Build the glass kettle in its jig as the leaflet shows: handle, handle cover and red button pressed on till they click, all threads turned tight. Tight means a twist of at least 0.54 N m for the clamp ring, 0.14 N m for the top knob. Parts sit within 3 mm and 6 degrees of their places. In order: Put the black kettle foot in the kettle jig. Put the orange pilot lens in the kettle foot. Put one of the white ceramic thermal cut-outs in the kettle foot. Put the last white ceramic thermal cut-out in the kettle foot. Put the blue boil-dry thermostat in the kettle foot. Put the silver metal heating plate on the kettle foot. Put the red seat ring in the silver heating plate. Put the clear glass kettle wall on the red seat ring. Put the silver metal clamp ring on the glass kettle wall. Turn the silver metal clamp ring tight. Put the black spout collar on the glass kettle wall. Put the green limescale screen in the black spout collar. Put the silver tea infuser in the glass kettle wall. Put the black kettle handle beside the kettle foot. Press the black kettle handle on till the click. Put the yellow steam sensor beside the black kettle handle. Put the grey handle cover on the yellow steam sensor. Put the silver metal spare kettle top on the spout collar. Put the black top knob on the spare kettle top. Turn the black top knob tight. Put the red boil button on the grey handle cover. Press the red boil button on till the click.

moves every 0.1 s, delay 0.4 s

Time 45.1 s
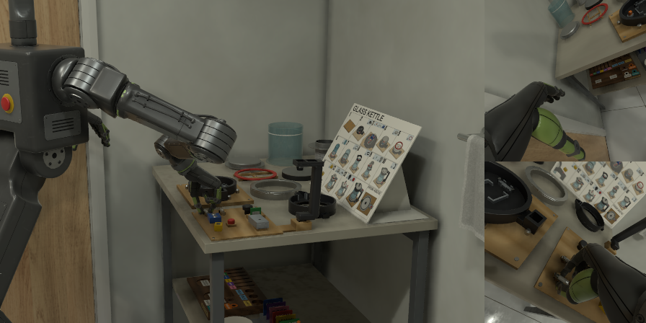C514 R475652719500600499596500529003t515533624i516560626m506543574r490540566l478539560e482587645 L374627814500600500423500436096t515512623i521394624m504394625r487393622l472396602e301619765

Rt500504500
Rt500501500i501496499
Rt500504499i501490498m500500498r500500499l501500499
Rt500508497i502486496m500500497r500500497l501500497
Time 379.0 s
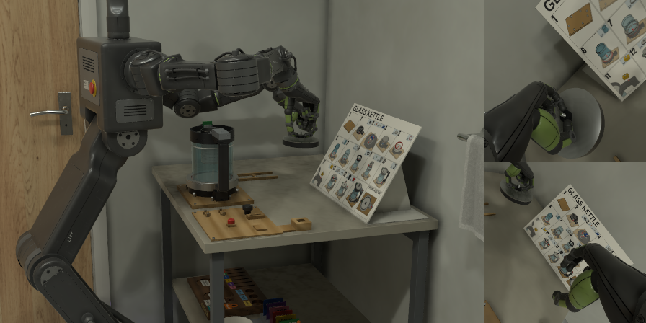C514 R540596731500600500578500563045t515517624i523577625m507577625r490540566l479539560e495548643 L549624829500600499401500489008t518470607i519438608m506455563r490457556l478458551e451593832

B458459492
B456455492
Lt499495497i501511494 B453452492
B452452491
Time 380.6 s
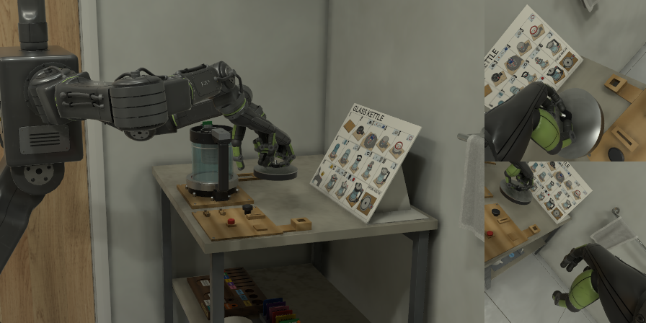C514 R505596629500600500583500556045t515517624i523577625m507577625r490540566l479539560e455548548 L523623725500600500400500498008t518470607i518438608m506455563r490457556l478458551e426593739

hold
hold
hold
hold
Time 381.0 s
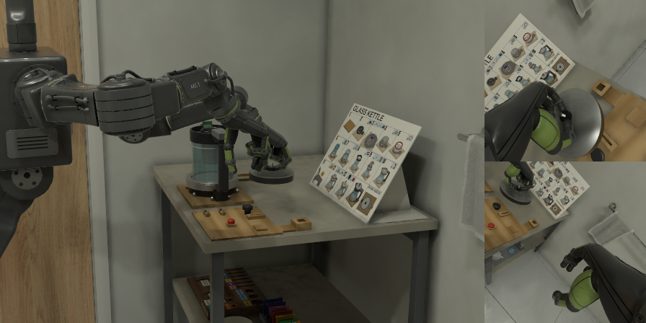C514 R502596621500600500583499555045t515517624i523577625m507577625r490540566l479539560e451548539 L521623718500600500400500499008t518470607i518438608m506455563r490457556l478458551e423593730

hold
hold
hold
hold
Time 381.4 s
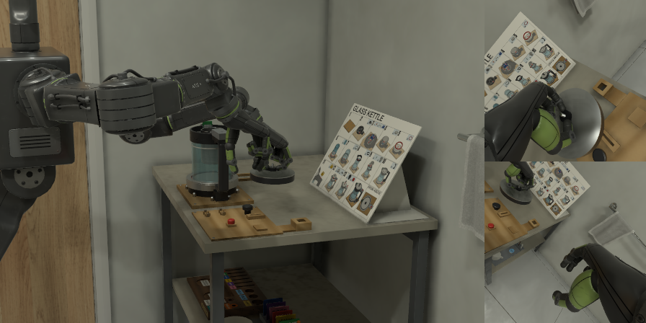C514 R503596622500600500583500555045t515517624i523577625m507577625r490540566l479539560e450548539 L521624719500600500400500499008t518470607i518438608m506455563r490457556l478458551e423593730

L497491502t498495497i502511493
L495481504
L491471510500501500500
L488464516500502500500
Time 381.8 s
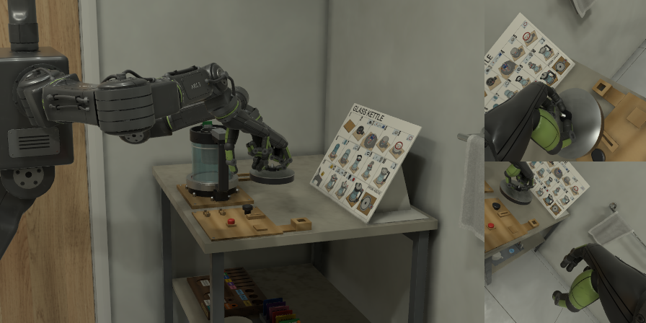C514 R503596622500600500583500555045t515517624i523577625m507577625r490540566l479539560e450548538 L521624718500600500400500499008t518470607i518438608m506455563r490457556l478458551e423593730

L485458520500503500500
L483455522499503500500
L481455524499503501500
L479460526500503501500
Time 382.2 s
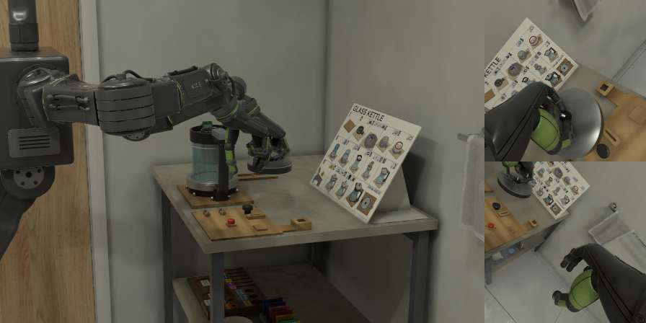C514 R503596622500600500583500555045t515517624i523577625m507577625r490540566l479539560e450548538 L519615721500600500400500500008t517470607i518438608m506455563r490457556l478458551e423592732

L475469532500504500500
L472480537499505500500
L469490542499505501500
L468496543499506501500
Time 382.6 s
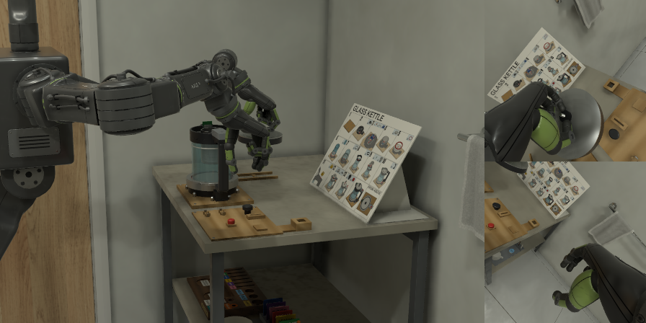C514 R502596622500600500583500555045t515517624i523577625m507577625r490540566l479539560e450548538 L512597731500600500400500504008t517470607i518438608m506455563r490457556l478458551e422586740

L468499542500506500500
L468501542500505500500
L468503541499505501500
L468506540499505501500
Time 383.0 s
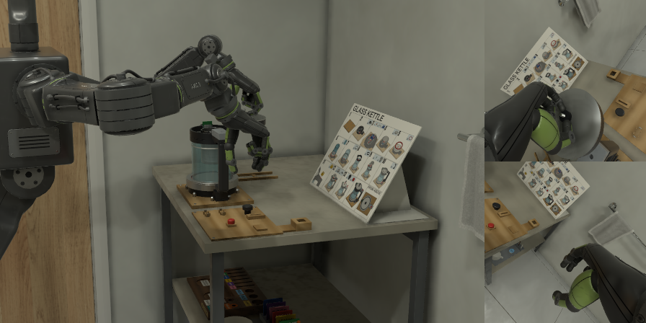C514 R502596622500600500583500555045t515517624i523577625m507577625r490540566l479539560e450548538 L500590747500600499401500511008t517470607i518438608m506455563r490457556l478458551e415584750

L472507537500505500500
L476508531500504500500
L484507521
L491507511500502501500
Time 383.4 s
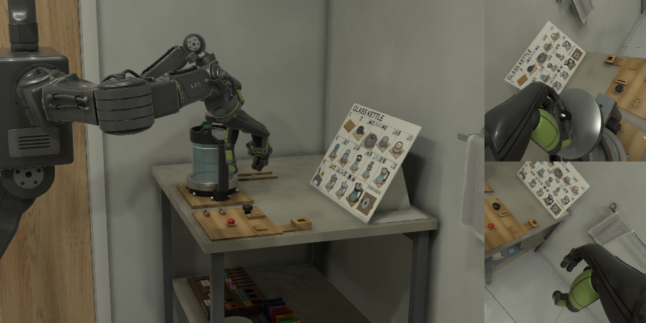C514 R502596622500600500583500555045t515517624i523577625m507577625r490540566l479539560e450548538 L486591765499600499402500519008t517470607i518438608m506455563r490457556l478458551e405585760

L496504504500501500500
hold
hold
hold
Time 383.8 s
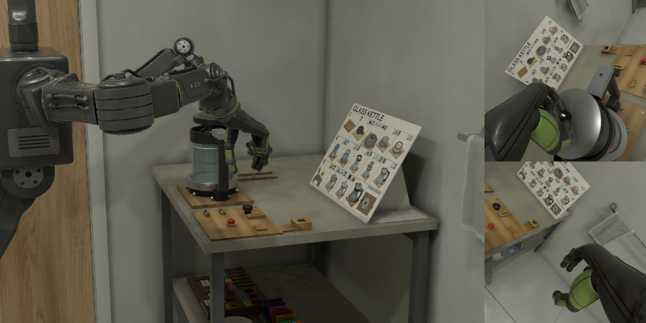C514 R502596622500600500583500555045t515517624i523577625m507577625r490540566l479539560e450548538 L478595776499600499403500524008t517470607i518438608m506455563r490457556l478458551e396586765

hold
hold
hold
L499499498
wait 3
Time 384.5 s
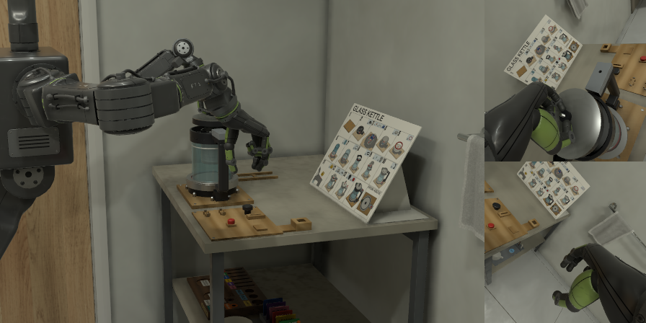C514 R502596622500600500583500555045t515517624i523577625m507577625r490540566l479539560e450548538 L477596777499600499403500524008t517470607i518438608m506455563r490457556l478458551e395587765

L498503500
L498507500499500499500
L497509499
L497508499
L498508500
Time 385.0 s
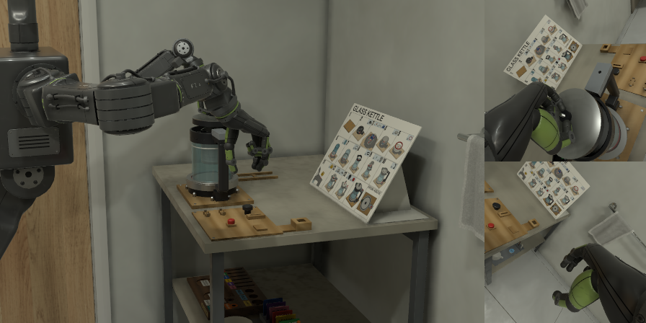C514 R502596622500600500583500555045t515517624i523577625m507577625r490540566l479539560e450548538 L477596777499600499403500524008t517470607i518438608m506455563r490457556l478458551e395587765

L499507500
L499507500
L499506499
L499503500
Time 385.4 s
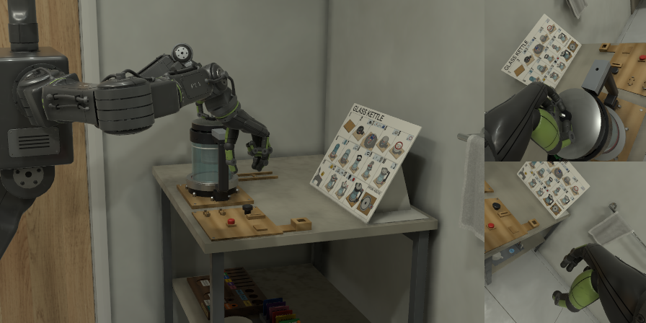C514 R502596622500600500583500555045t515517624i523577625m507577625r490540566l479539560e450548538 L477600776500600498403501524008t517470607i518438608m506455563r490457556l478458551e393589765

L499500500
hold
Lt500496498i503512493
hold
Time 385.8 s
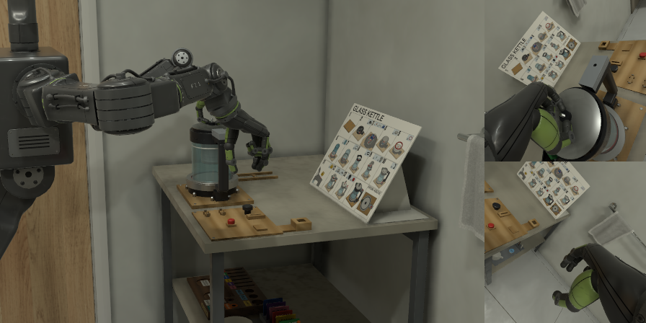C514 R502596622500600500583500555045t515517624i523577625m507577625r490540566l479539560e450548538 L477603776500600498403500524008t517470607i518438608m506455563r490457556l478458551e392591764

L499500500500500499500
L499502500t500497499i501509495
Lt500499499i499503498
L498500499501500500500t500501500i499499500
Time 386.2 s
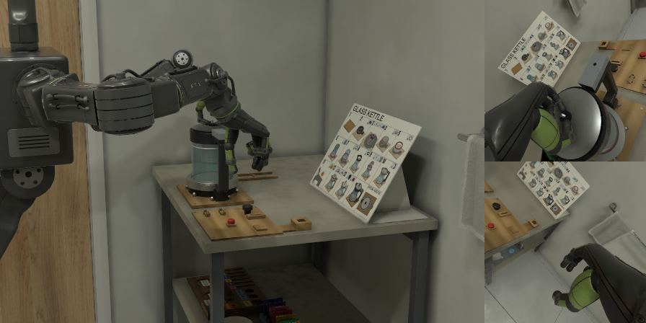C514 R502596622500600500583500555045t515517624i523577625m507577625r490540566l479539560e450548538 L477604776500600498403501524008t517470607i519439608m506455563r490457556l478458551e392591764

Lt500503500i499496500
L499499500500500500500t500506501i500495500
Lt499510501i498489499m500501505r500502504l501502502
L499499500t499506499i498491499m500502507l500501503
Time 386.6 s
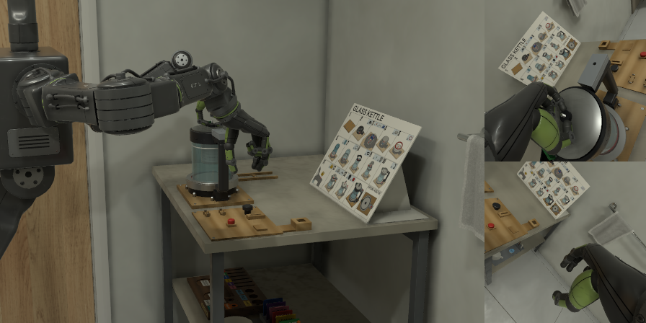C514 R502596622500600500583500555045t515517624i523577625m507577625r490540566l479539560e450548538 L477604776501600498403501524009t517471607i519438608m506455563r490457556l478458551e392592764

Li499495500m500502508r500502507l501502506
L499498500t500500498m500500506r500500504l500501504
L499492500t501498499i500501500m500499505r500500503
L499484500r500500502l500500502
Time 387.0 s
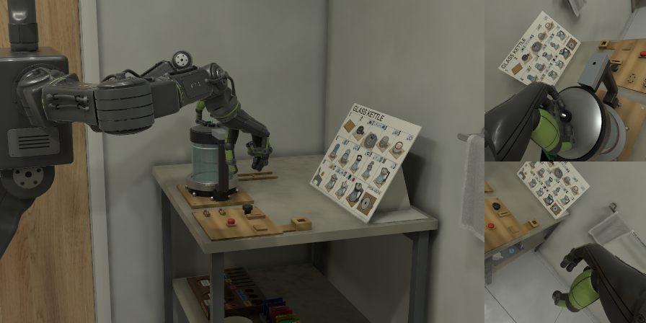C514 R502596622500600500583500555045t515517624i523577625m507577625r490540566l479539560e450548538 L477604776501600499403501524020t516478608i518430608m506456565r490458557l478459552e392592764

L499474500r500500502
L499467500r500500502
L498465499r500500502l500500501
L498467499l500500501
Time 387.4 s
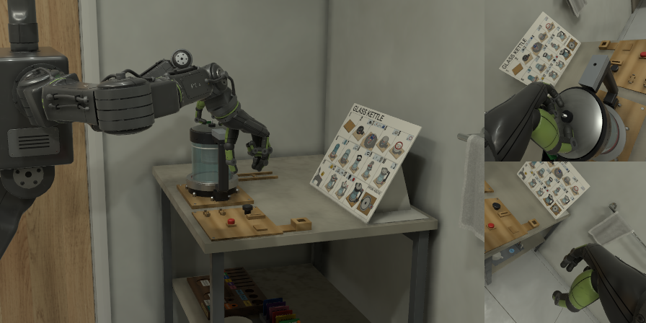C514 R502596622500600500583500555045t515517624i523577625m507577625r490540566l479539560e450548538 L477603776501600499403501524022t516479606i517428608m506457573r490459563l478460557e392591764

L499474500r500501501
L499482500
L499491500l501501501
hold
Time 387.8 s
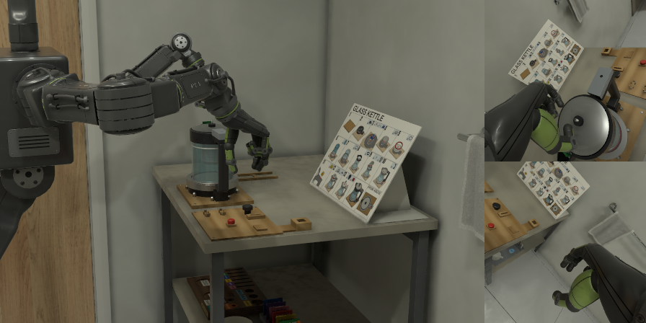C514 R502596622500600500583500555045t515517624i523577625m507577625r490540566l479539560e450548538 L477589776501600499403501524020t517477606i517428607m506456574r490459565l478460558e395585766

L499499500
hold
L498499500
L496500505500501500500
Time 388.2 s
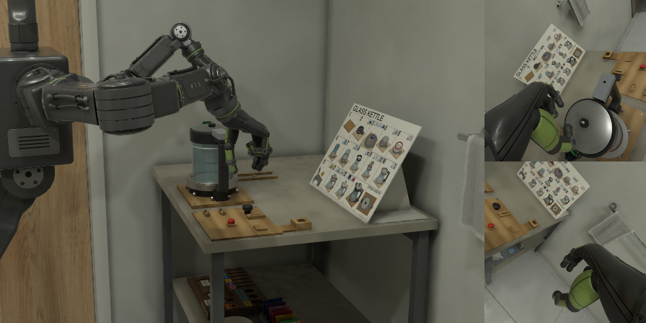C514 R502596622500600500583500555045t515517624i523577625m507577625r490540566l479539560e450548538 L477583776501600499403501524020t517477606i517428607m506456574r490460566l479461559e398580766

L489505517501503502500e492494507
L479509532501506503500e483488514
L468512547501508503500e476483518
L458513557500509502500e472481518
L451511559499508500500e469480517
L450508554499506498500e470482514
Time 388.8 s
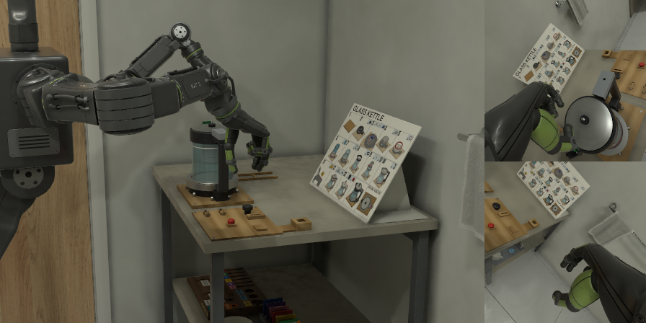C514 R502596622500600500583500555045t515517624i523577625m507577625r490540566l479539560e450548538 L475584779500600499404500526020t517477606i517428607m506456574r490460566l479461560e396580768

L456504543499503497500e475485510
L469502528500501497500e483490507
L485500512
L496499502
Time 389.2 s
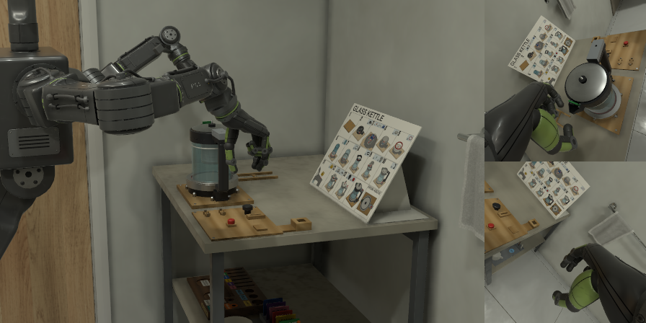C514 R502596622500600500583500555045t515517624i523577625m507577625r490540566l479539560e450548538 L459590802496600500408497538020t517477606i517428607m506456574r490460566l479461560e384572775

hold
hold
hold
hold
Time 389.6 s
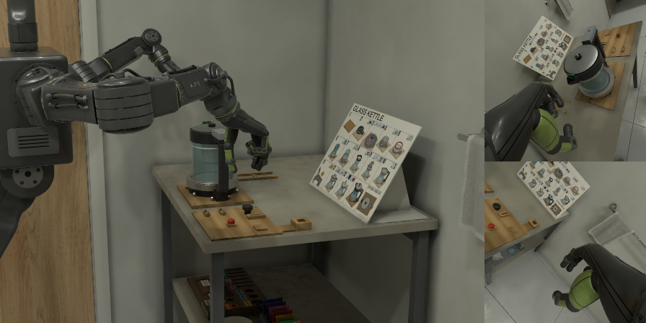C514 R502596622500600500583500555045t515517624i523577625m507577625r490540566l479539560e450548538 L445592816500600500409500540020t517477606i517428607m506456574r490460566l479461560e376568778

B501501499
B508504496
B519511489
B532518482
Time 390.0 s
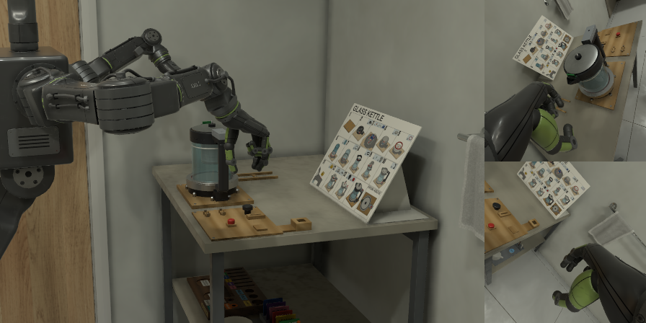C514 R502596622500600500583500555045t515517624i523577625m507577625r490540566l479539560e450548538 L446592816500600500409500540020t517477606i517428607m506456574r490460566l479461560e376568778

B542524476
B548527474
B550528472
B548527473
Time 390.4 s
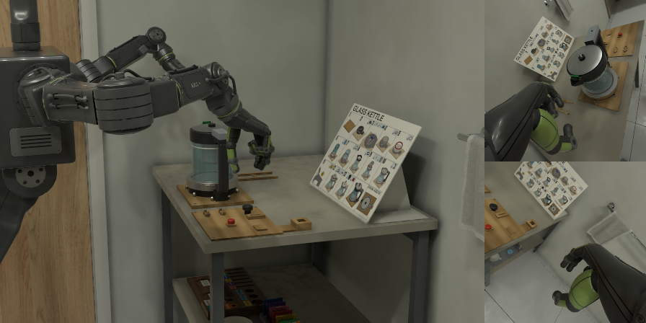C514 R504595622501600501584499554045t515517624i523577625m507577625r490540566l479539560e452548541 L452591817500600501409500542020t517477606i517428607m506456574r490460566l479461560e380568781

L497496497 B542523476
B531518482
B520511489
B508504495
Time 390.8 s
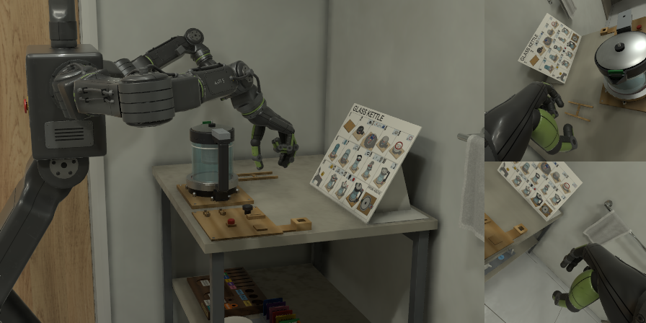C514 R519596632500600500588500547045t515517624i523577625m507577625r490540566l479539560e457548552 L482593830500600500413500549020t517477606i517428607m506456574r490460566l479461560e405568797

hold
hold
hold
hold
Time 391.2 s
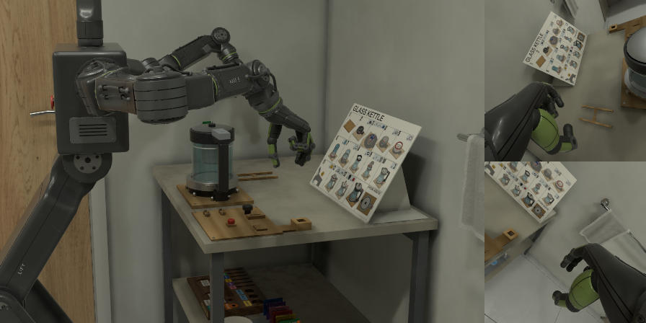C514 R527596636500600500590500543045t515517624i523577625m507577625r490540566l479539560e461549559 L499592836500600500416500554020t517477606i517428607m506456574r490460566l479461560e423568808

hold
hold
hold
hold
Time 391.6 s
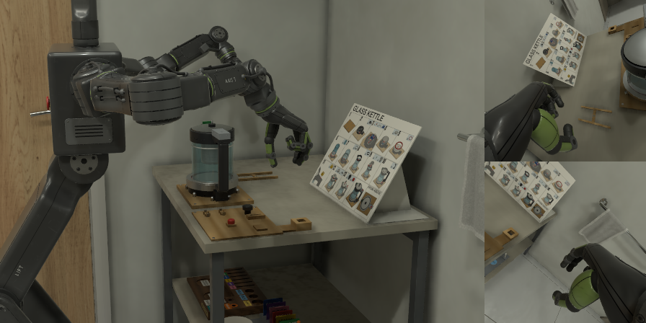C514 R525595634501600500591499542045t515517624i523577625m507577625r490540566l479539560e462548559 L498591834500600500415500553020t517477606i517428607m506456574r490460566l479461560e424568808

hold
R497504507500496500500 L496494498
R496509517500492500500t501509500i500496500m500496500r500500499l500500499 L492491496500499500500
R493515528500487500500t500503500i500498500m500498500r499500500l500501500 L481495493500498500500
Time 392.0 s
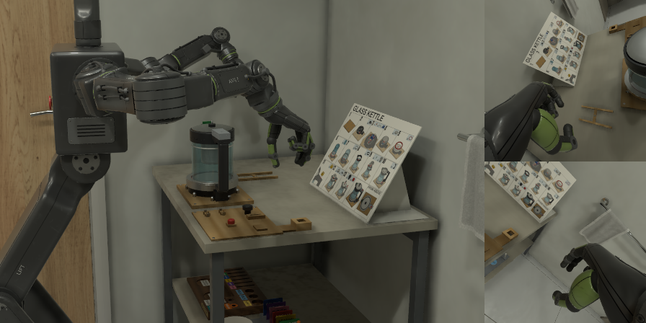C514 R526596635500600500590500543045t515517624i523577625m507577625r490540566l479539560e462548560 L499592835500600500416500553020t517477606i517428607m506456574r490460566l479461560e424568808

R491518535500483500500t501512499i500494499m500494499r500500499l500500499 L470503490500498500500
R489519538501481500500t500498500i501500500m500500501r500500501l500500501 L459507487500497500500
R490519538501482500500t500497501 L453508484500496500500e427488510
R490518535500483500500i500502501m500502501 L454508483500497500500e422459507
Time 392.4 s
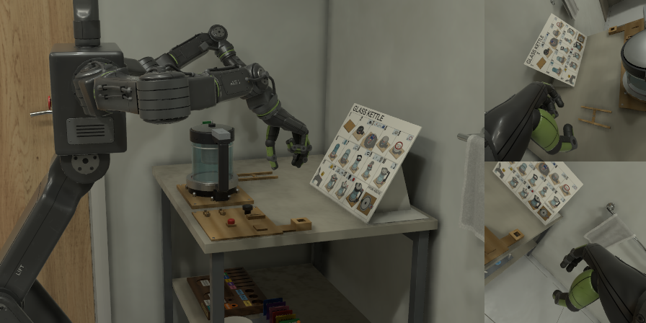C514 R525598640500600500587500550039t515520624i523575625m507575625r490540566l479539559e464548561 L496590834500600500415500553020t517477606i517428607m506456574r490460566l479461560e422568809

R491517532500484500500 L458507483499498500500e433432500
R493517531501485500500 L459507483499497500500e445423489
R493519535501483500500e524503527 L455508483499496499500
R491521538501482500500e525504531 L451509484499495499500
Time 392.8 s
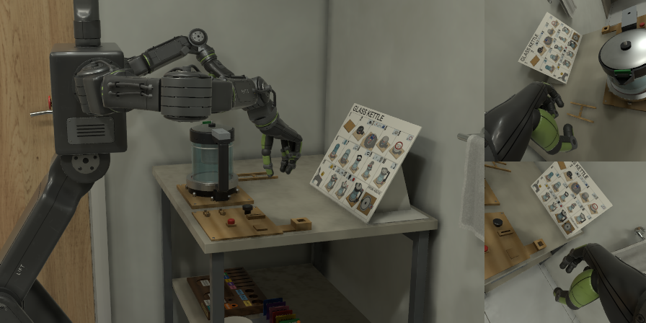C514 R521607656500600500570500571038t515521624i524574625m507574626r490540566l479539560e473549568 L479593828500600501413500549020t517477606i517428607m506456574r490460566l479461560e398569813

R490520539501481500500 L452509485499495499500
R489520540501481500500 L459508487499496499500
R490520540501481499500 L471505490499497500500
R491521540501481499500 L482502493
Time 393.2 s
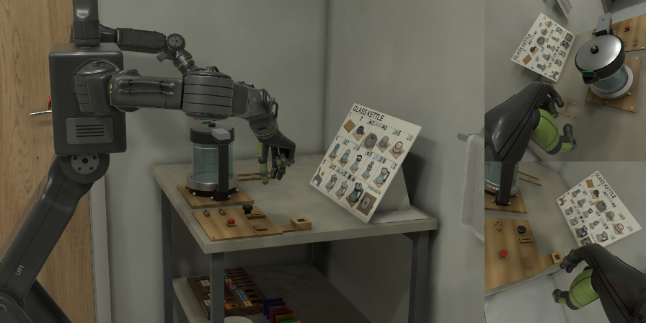C514 R518615671500600500551500586040t515519625i524574626m507574626r490540567l479539560e483550578 L461597821500600501411499545020t517477606i517428607m506456574r490460566l479461560e374539809

R491521539500481500500 L492500496
R491520539501481500500e514517542 L498499498500500500500
R491520540501481500500e511518543 L499499499
R490520539501481500500
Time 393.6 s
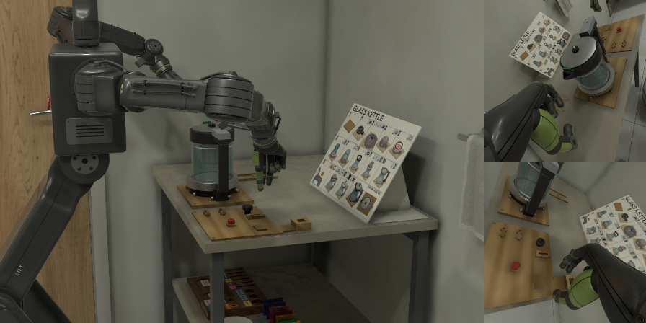C514 R514625689500600500524500597040t515519625i524574626m507574626r490540567l479539560e493554593 L446600816500600500409500541020t517477606i517428607m506456574r490460566l479461560e361528800

R490519537501481499500
R491517533501483499500
R493512525501488499500
R496507515501492500500
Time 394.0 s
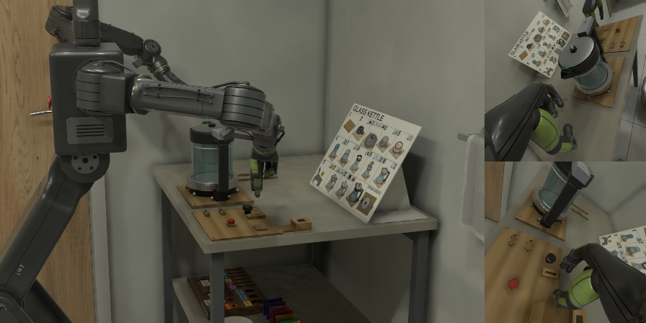C514 R510634707499600500496500600040t515519625i524574626m507574626r490540567l479539560e499562611 L445601816500600500409500540020t517477606i517428607m506456574r490460566l479461560e359527799

R498503506
hold
hold
hold
